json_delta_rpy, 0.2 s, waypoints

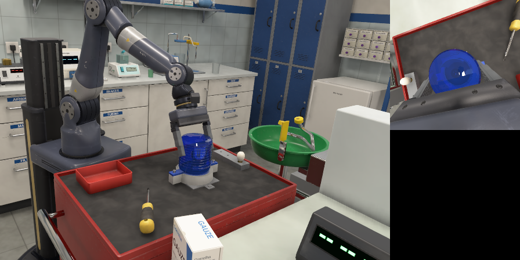R 570 29 985, 44 -13 -89, -28 -96 0, 96. Camera 1087 -727 1358, -54 78 -33, 81 59 7

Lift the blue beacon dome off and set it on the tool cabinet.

{"arm": {"position": {"x": 0.0, "y": 0.0, "z": 6.0}, "rotation": {"roll": 0.4, "pitch": 0.2, "yaw": -0.3}, "grip": 0.83}}
